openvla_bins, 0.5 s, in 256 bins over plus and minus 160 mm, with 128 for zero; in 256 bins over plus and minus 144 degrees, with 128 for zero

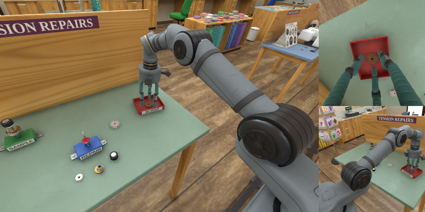R -56 -24 808, -7 76 65, 84 39 -37, 55. Base. Camera 1400, 7 -76 -65

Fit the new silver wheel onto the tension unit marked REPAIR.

107 114 92 131 122 135 109 128 128 128
